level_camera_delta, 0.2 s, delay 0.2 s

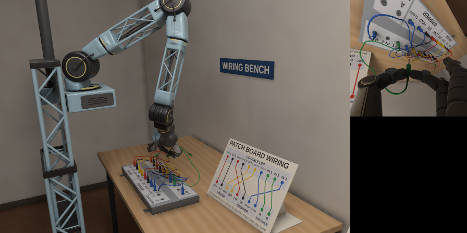R -59 540 1440, 6 84 54, -79 -29 54, 4, tips 0 -15 159, 30 95 176, 0 12 160, -30 95 177. Base. Camera 765, -1 24 97, 100 5 0

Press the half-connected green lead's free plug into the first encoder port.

R465518462516451465496t500516489i500501500m500475483r500500500 B500500500
